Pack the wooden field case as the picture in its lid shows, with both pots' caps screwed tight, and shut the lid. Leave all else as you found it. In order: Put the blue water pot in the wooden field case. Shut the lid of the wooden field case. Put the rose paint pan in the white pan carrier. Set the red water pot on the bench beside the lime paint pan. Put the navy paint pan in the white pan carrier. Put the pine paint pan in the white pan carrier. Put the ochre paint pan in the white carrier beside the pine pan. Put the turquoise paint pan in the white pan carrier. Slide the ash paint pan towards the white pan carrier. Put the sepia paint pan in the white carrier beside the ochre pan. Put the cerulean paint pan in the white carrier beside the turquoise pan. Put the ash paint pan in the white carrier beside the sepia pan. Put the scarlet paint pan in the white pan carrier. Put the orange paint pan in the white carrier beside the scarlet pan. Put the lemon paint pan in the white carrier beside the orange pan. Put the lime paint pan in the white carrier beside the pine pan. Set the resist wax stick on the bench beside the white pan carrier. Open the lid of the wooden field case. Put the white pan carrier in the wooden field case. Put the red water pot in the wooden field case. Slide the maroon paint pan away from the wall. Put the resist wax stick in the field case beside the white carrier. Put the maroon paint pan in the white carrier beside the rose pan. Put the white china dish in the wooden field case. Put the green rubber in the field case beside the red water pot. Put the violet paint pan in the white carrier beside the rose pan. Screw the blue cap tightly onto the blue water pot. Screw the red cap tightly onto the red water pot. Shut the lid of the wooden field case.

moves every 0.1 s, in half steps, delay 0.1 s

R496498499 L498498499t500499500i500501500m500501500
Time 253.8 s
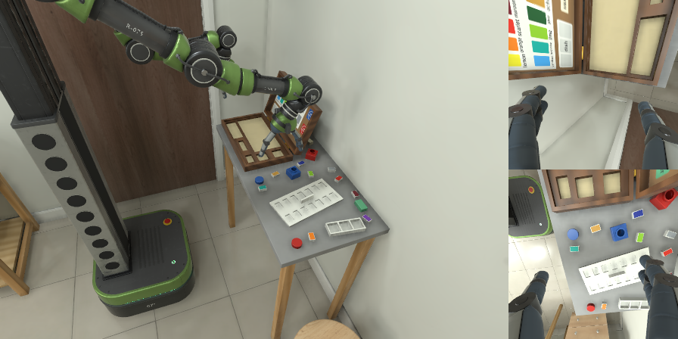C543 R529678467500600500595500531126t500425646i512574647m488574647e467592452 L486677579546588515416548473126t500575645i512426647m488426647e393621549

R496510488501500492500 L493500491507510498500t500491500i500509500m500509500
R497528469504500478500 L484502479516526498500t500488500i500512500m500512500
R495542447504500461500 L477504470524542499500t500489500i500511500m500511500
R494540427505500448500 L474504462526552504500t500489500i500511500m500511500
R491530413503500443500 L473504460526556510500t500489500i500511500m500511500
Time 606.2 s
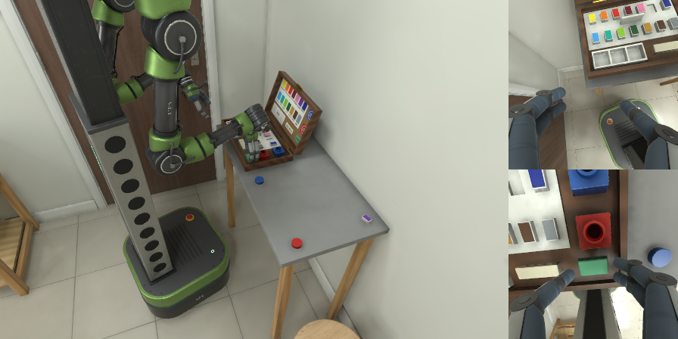C543 R502708501504600504535502406054t500465645i512537646m488536646e434661436 L451697561547587516512512401078t500548645i512453647m488453646e359654511

R519478479525456461500i500495500m500495500
R525490474521446456500i500495500m500495500
R532496472513440454500t500500501i500499500m500499500
R535500471504436455500t500504500i500497500m500497500
R539500469495434454500t500501500
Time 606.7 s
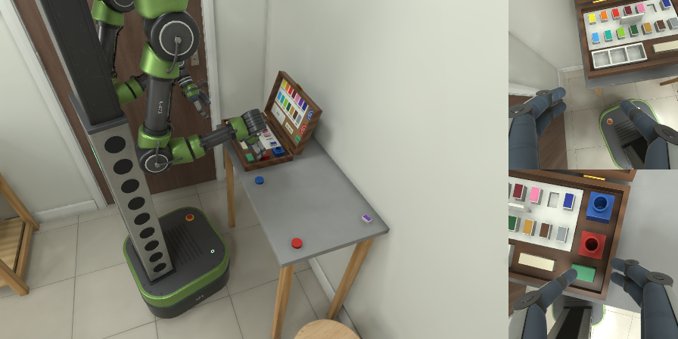C543 R508705496528593524568498427046t500469645i512532646m488532647e426659437 L450697561547587516512512401078t500548645i512453647m488453646e359654511

R539500469488434453500t500505499i500496499m500496499
R540500468481436453500t500499500i500499500m500499500
R541498466476436453500
R544498466470438454500
R545498464467440454500
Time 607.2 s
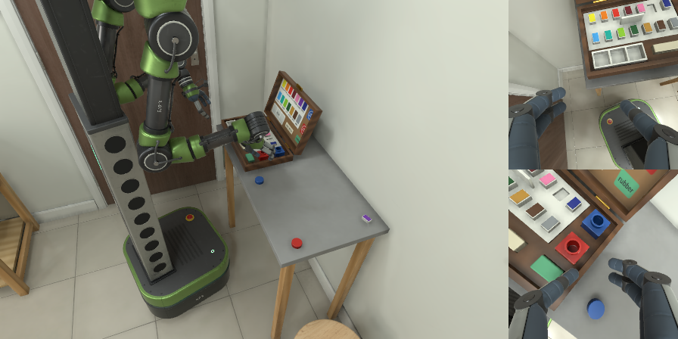C543 R518705489546584530588463468043t500470645i512530646m488529646e426660439 L451697561547587516512512401078t500548645i512453647m488453646e359654511

R547498466464442452500
R545498464461444452500
R548498464456444456500
R551496461449446461500
R556496460444446467500
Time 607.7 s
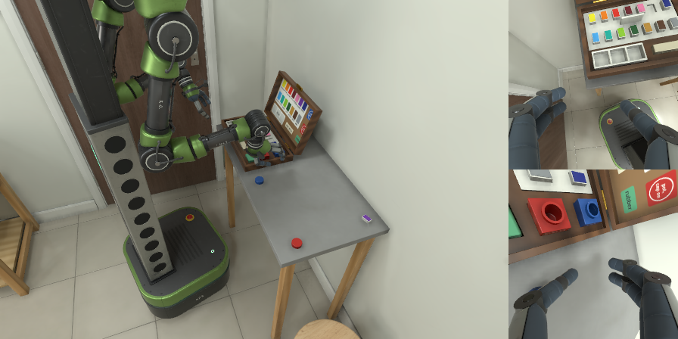C543 R528705482560575529573434519043t500469645i512530646m488530646e428660439 L451697561547587516512512401078t500548645i512453647m488453646e359654511

R557496458441446472500
R560498458439446478500
R561496457439446483500
R564496456438446492500
R567494453439446501500
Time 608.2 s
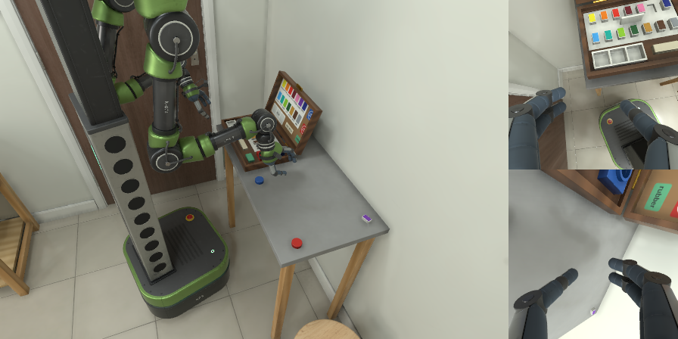C543 R541704472561576522544445571043t500469645i512530646m488530646e436662441 L451697561547587516512512401078t500548645i512453647m488453646e359654511

R571494451441444508500
R574494451445442513500
R577494446448440515500
R581494444451438518500
R586494438457436520500
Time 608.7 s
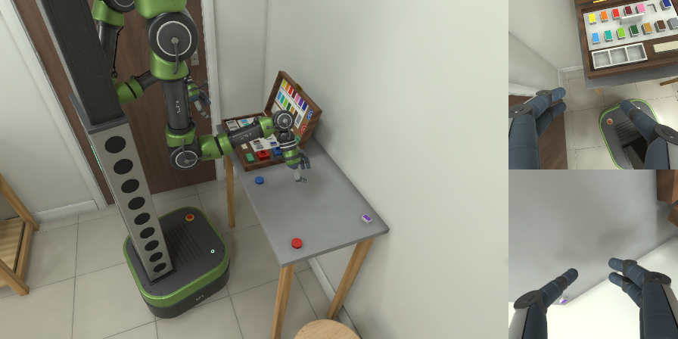C543 R557703461546588512509482598043t500469645i512530646m488530646e451664448 L451697561547587516512512401078t500548645i512453647m488453646e359654511

R594494434461434521500
R605492427467432520500
R612492420471434521500
R616492415477440523500
R617492414483446522500
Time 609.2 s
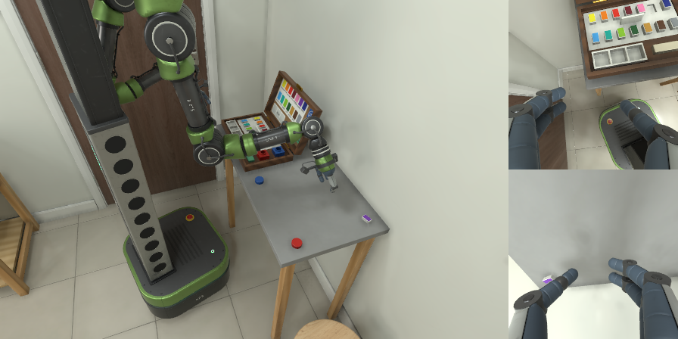C543 R579703446526596507462503593043t500469645i512530646m488530646e473661450 L451697561547587516512512401078t500548645i512453647m488453646e359654511

R619490415490454523500
R618492417496464522500
R614494419500474520500
R604502424501484516500
R570526448501492511500
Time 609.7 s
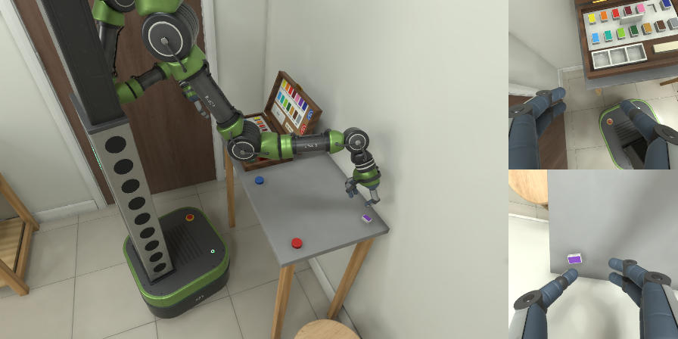C543 R603702428507599507439498580043t500469645i512530646m488530646e502649444 L451697561547587516512512401078t500548645i512453647m488453646e359654511

R535546474
R508546493500500503500
R499530502
R499514502
R498508503
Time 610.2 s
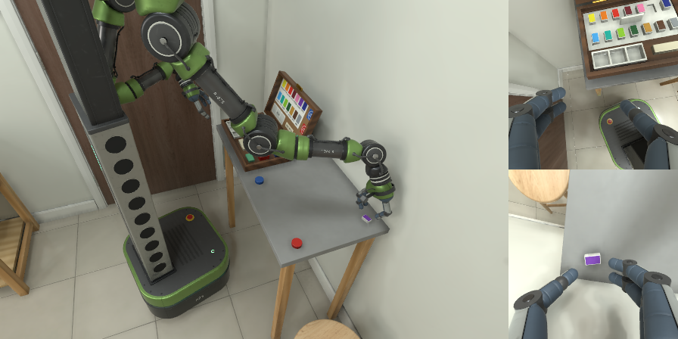C543 R608710424503600508439496579043t500469645i512530646m488529646e509644442 L451697561547587516512512401078t500548645i512453647m488453646e359654511

R499504502
hold
hold
R497498500
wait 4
R496496502
hold
hold
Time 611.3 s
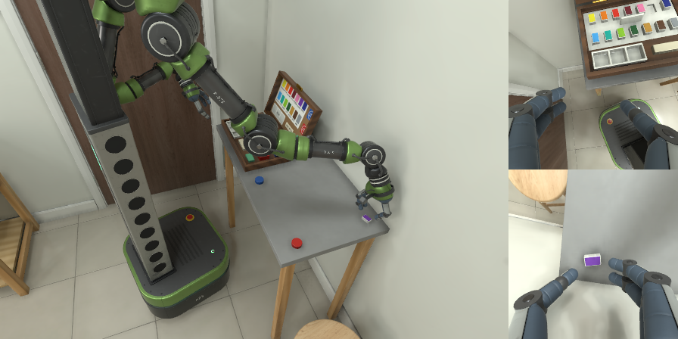C543 R608711425504600508439496579043t500469645i512530646m488529646e509644442 L451697561547587516512512401078t500548645i512453647m488453646e359654511

hold
R499512502495500506500
R500528503490500513500
R500542503
R499546502494500508500t500504500i500496500m500496500
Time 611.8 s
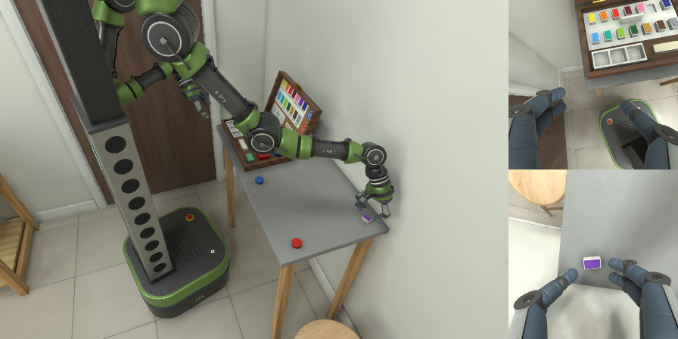C543 R608715425499600504439496579043t500469645i512530646m488529646e513641443 L451697561547587516512512401078t500548645i512453647m488453646e359654511

R497536500t500511500i500488500m500489500
R497522500t500502500i500499500m500498500
Rt500505499i500496499m500496499
Rt500504500i500495500m500495500
Rt500504500i500496500m500496500
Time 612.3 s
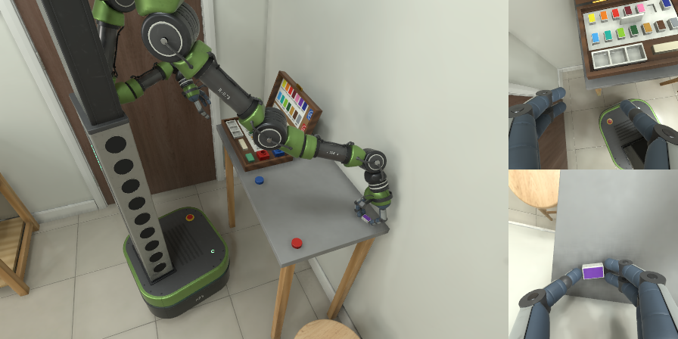C543 R608720425497600503439496579028t500477645i512523646m488522646e516638443 L451697561547587516512512401078t500548645i512453647m488453646e359654511

Rt500498500i500500501m500501500
Rt500502499i500499499m500499499
Rt500506498i500496499m500496499
Rt500509497i500494498m500494498
Rt500508498
Rm500494498
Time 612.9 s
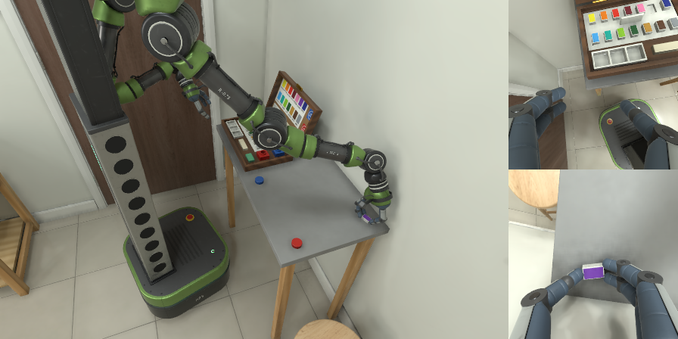C543 R608720425497600503439496579025t500479644i512521646m488521646e516638443 L451697561547587516512512401078t500548645i512453647m488453646e359654511

hold
R494484501i500494498
R493458502501498498500m500494499
R473442515501492498500
R439444536500482500500
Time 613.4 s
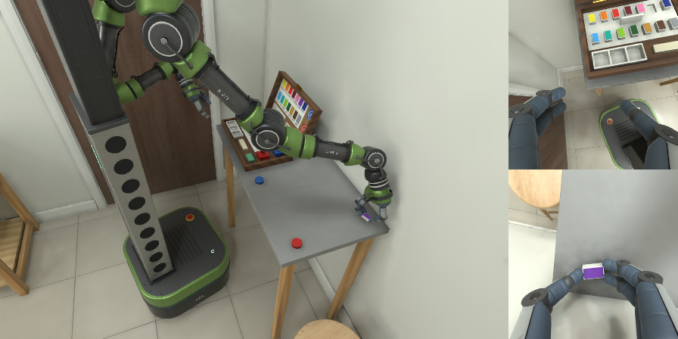C543 R607715425498600503438496578025t500479645i512521646m488521646e512642444 L451697561547587516512512401078t500548645i512453647m488453646e359654511

R405458558500474500500
R387470571500468500500
R383480579500466500500
R385486583500466500500
R387490587499464502500
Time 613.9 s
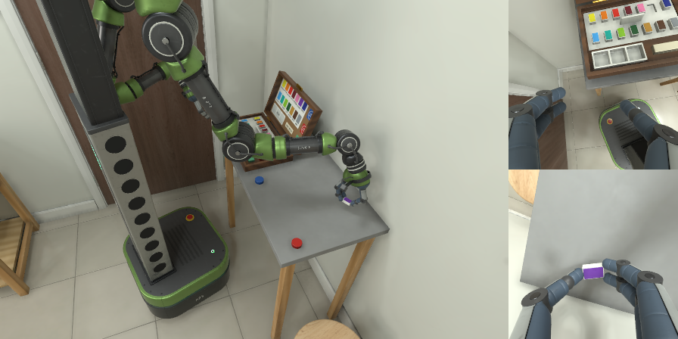C543 R586709439498600502423497563025t500479645i512521646m488521646e487657448 L451697561547587516512512401078t500548645i512453647m488453646e359654511

R391492592502464501500
R394494595502464501500
R397494597502464501500
R400492600499462502500
R405492603500462500500
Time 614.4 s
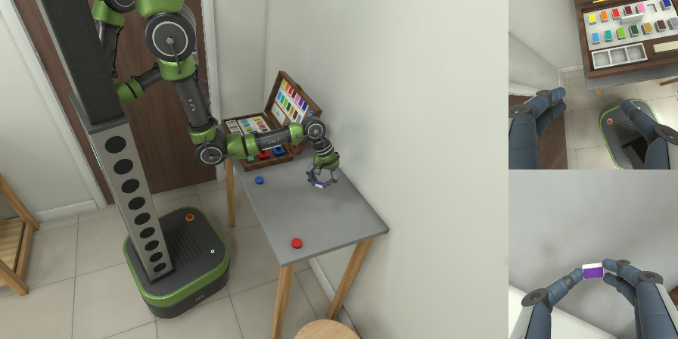C543 R564707460497600501409497541025t500479645i512521646m488521646e465663450 L451697561547587516512512401078t500548645i512453647m488453646e359654511

R410492607502464501500
R413494610502464501500
R419494612502464501500
R422494614502462501500
R427494618502462501500
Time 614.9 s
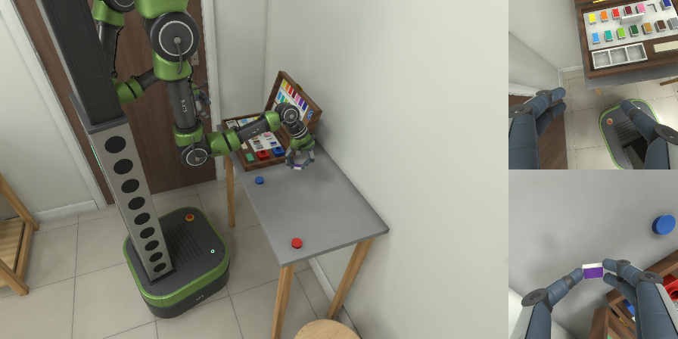C543 R546706483497600500401497515025t500479645i512521646m488521646e453664448 L451697561547587516512512401078t500548645i512453647m488453646e359654511

R431492621502462501500
R436492625500464503500
R441492626500464503500
R445494630502464501500
R450494630502464501500
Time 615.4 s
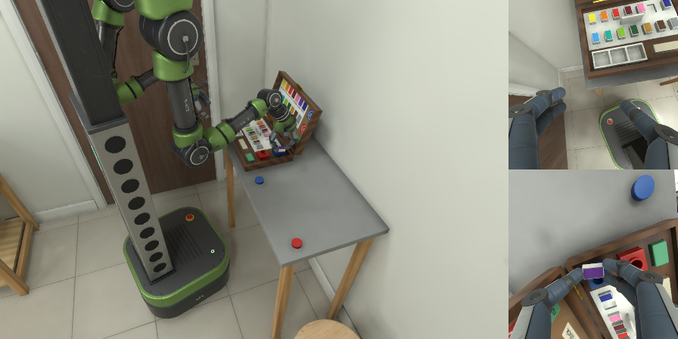C543 R532704509497600498401497488025t500479645i512521646m488521646e454664450 L451697561547587516512512401078t500548645i512453647m488453646e359654511

R454494631502464501500
R460492631502466501500
R467502608502472501500
R479520570502482501500
R488530531
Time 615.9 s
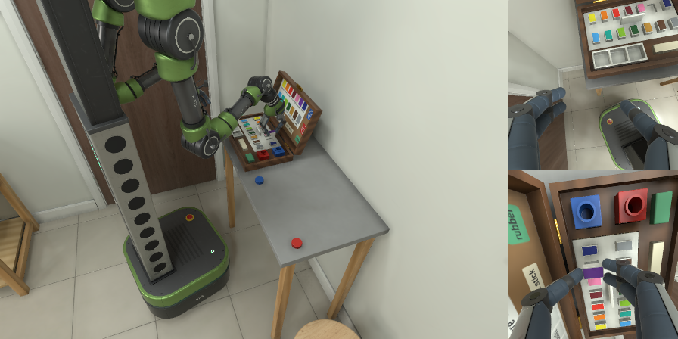C543 R525705533497600497406496466025t500479645i512521646m488521646e460663460 L451697561547587516512512401078t500548645i512453647m488453646e359654511

R495526509
R497516500
R500506497502500501500
hold
hold
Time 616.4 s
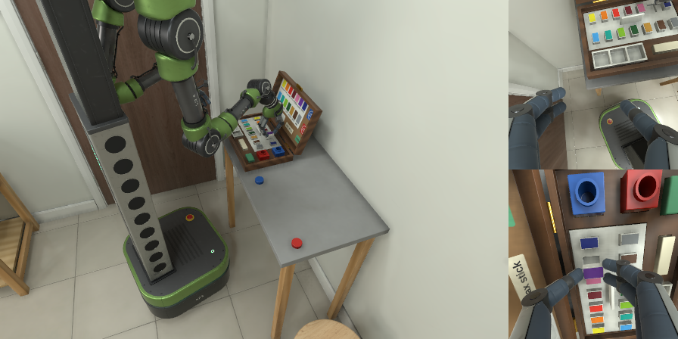C543 R524709535496600498406495465025t500479645i512521646m488521646e460663460 L451697561547587516512512401078t500548645i512453647m488453646e359654511

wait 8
R500500497
hold
hold
hold
hold
hold
hold
hold
R498510499
R498520499
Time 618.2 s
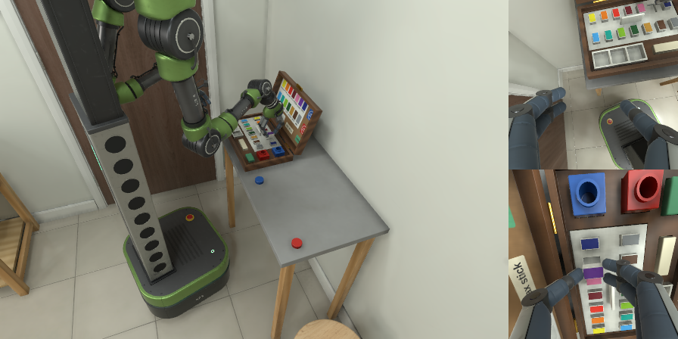C543 R525709535496600498406495465025t500479645i512521646m488521646e460663460 L451697561547587516512512401078t500548645i512453647m488453646e359654511

R498528499
R498528499
R498522499
R498516499
hold
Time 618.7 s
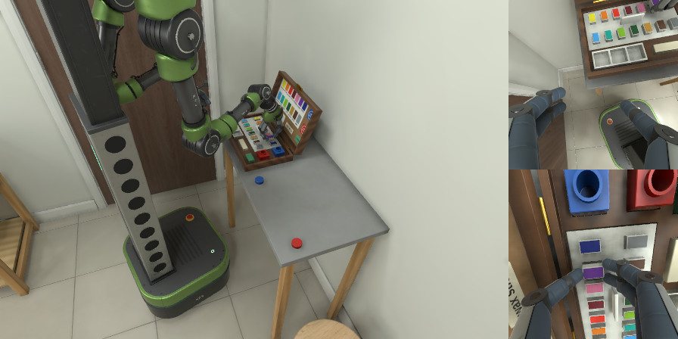C543 R525714535496600498406495465025t500479645i512521646m488521646e460663459 L451697561547587516512512401078t500548645i512453647m488453646e359654511

hold
hold
Rt500505499i500496499m500495499
Rt500502500i500499500m500498500
Rt500499500i500501500m500501500
Rt500498500i500502500m500502500
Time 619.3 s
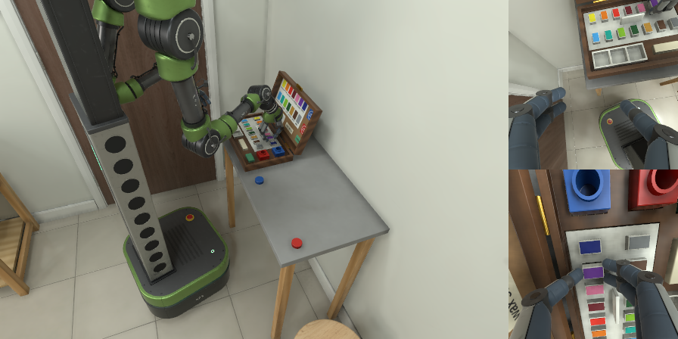C543 R525715535496600498406495465026t500478645i512522646m488521647e460663459 L451697561547587516512512401078t500548645i512453647m488453646e359654511

Ri500502500m500502500
hold
Rm500502500
Rt500499500i500501500
Rt500498500
hold
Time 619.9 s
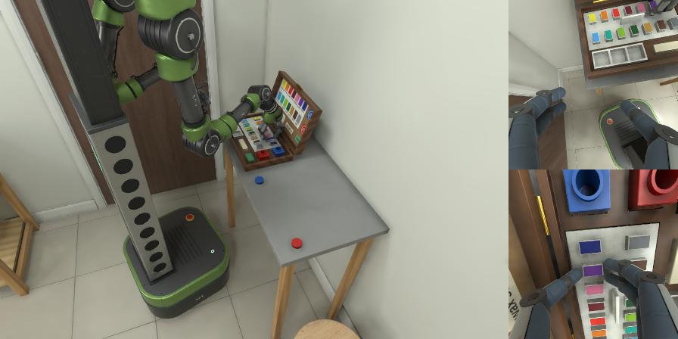C543 R525715535496600498406495465033t500475645i512524646m488525647e460663459 L451697561547587516512512401078t500548645i512453647m488453646e359654511

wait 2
R500472497
R498448493500502500500
R493438464501508498500
R484450429500514500500
R477468396500518500500
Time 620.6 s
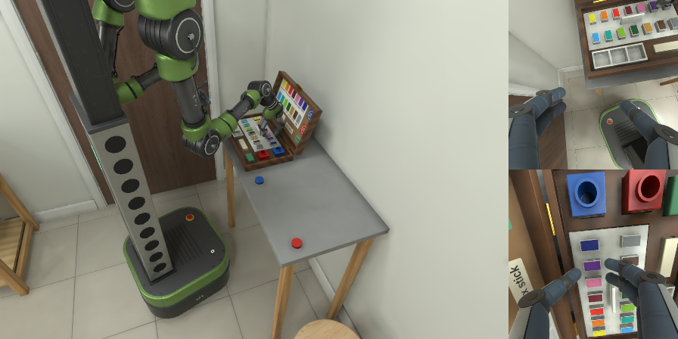C543 R524707532496600499406496467033t500474645i512524646m488525647e458663456 L451697561547587516512512401078t500548645i512453647m488453646e359654511

R471480377500522500500
R470488368500524500500
R472490367498524499500t500495500i500505500m500505500
R472490367498524499500t500492500i500508500m500508500
R472490367498524499500
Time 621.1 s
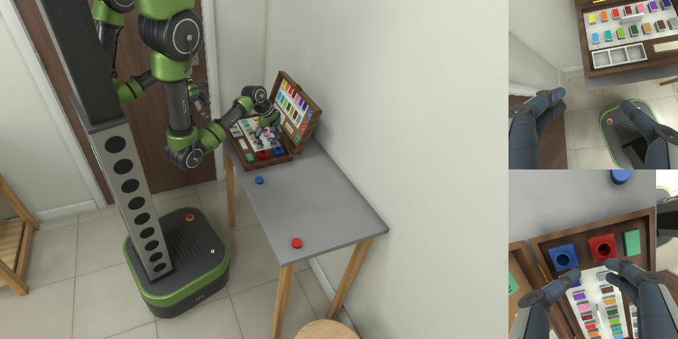C543 R519704506496600500402496483038t500472645i512527647m488527647e444663439 L451697561547587516512512401078t500548645i512453647m488453646e359654511

R469490367500524500500
R470492368499524502500
R472500380497522500500
R476514398497520500500
R484534432498514499500
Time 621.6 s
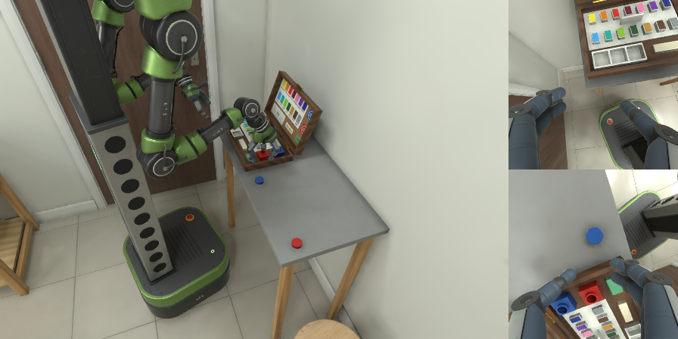C543 R513702478496600501400496500049t500466645i512532647m488533647e425658431 L451697561547587516512512401078t500548645i512453647m488453646e359654511

R491546465
R497540490
R501528498
R500514500
R500508500
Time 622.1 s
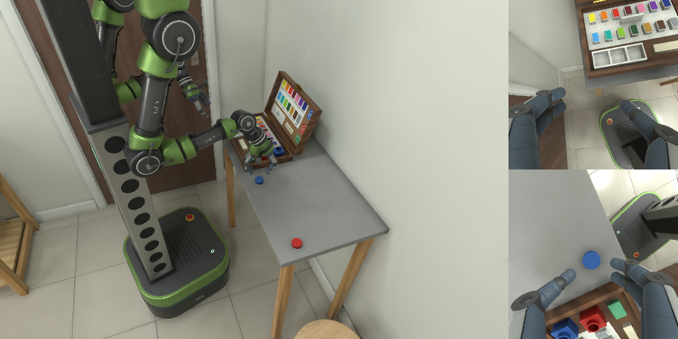C543 R511710472496600500400496505049t500466645i512532647m488533647e421657430 L451697561547587516512512401078t500548645i512453647m488453646e359654511

R500504500
hold
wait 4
R499500502
hold
hold
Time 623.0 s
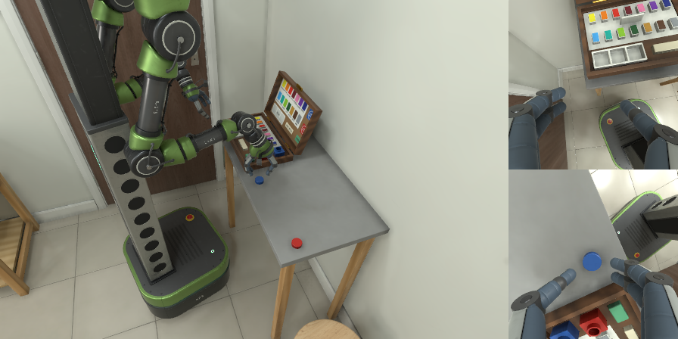C543 R511711472496600500400496505049t500466645i512532647m488533647e421657430 L451697561547587516512512401078t500548645i512453647m488453646e359654511

R500500500
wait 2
R500516500
R503532500
R503546500
R503546500t500504500i500496500m500496500
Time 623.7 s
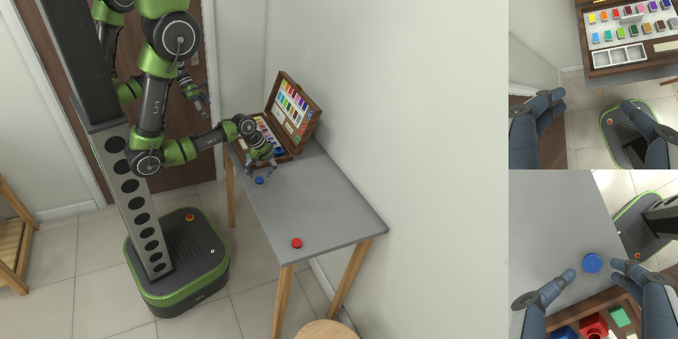C543 R512715472496600500400496505049t500466645i512532647m488533647e421657430 L451697561547587516512512401078t500548645i512453647m488453646e359654511

R500536500t500511500i500489500m500488500
R500524500t500505499i500496499m500496499
Rt500501500i500498500m500498500
Rt500504500i500495500m500496500
Rt500503501i500496501
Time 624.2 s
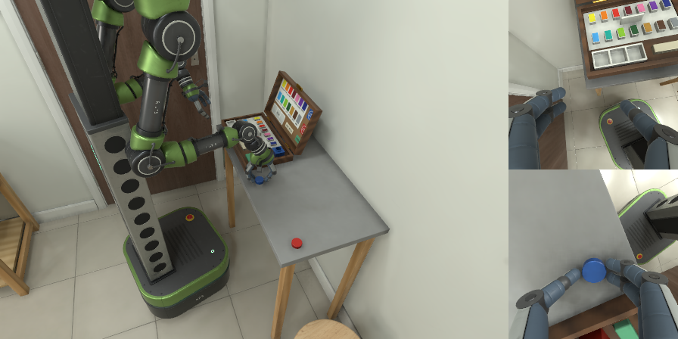C543 R512720472496600500400496505035t500473645i512525646m488526647e422657431 L451697561547587516512512401078t500548645i512453647m488453646e359654511

R498500499t500504500i500496500
Rt500504499i500496499m500496499
Rt500512496i500491497m500491497
Rt500517493i500487495m500487495
Rt500515494i500488496m500488496
Rt500515495i500487496m500488496
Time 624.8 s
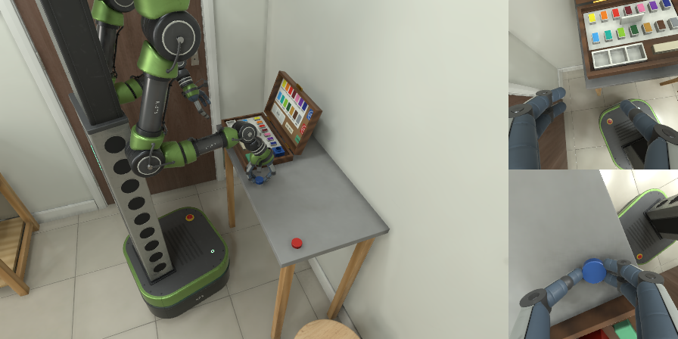C543 R512720472496600500400496505027t500478644i512522646m488522646e421657431 L451697561547587516512512401078t500548645i512453647m488453646e359654511

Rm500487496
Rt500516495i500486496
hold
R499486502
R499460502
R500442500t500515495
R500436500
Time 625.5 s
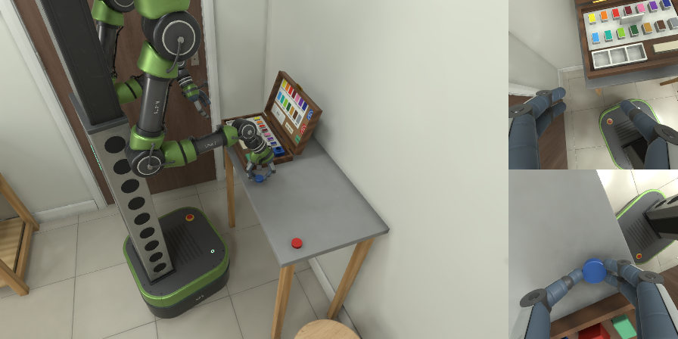C543 R512715472497600500400497505027t500478644i512522646m488521646e421657430 L451697561547587516512512401078t500548645i512453647m488453646e359654511

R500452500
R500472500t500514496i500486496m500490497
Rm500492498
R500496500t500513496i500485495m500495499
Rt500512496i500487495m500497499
